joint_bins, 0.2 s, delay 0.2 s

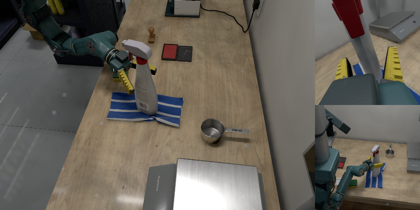R joints 18 -27 46 99 -17 -44 16, 439 -255 153, 83 -49 -27, -51 -86 0, 92. Torso joints 299. Base. Camera 580 -823 747, -11 62 -78, 99 13 -4

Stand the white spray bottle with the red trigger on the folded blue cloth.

125 113 130 144 125 124 130 254 128 128 128 128
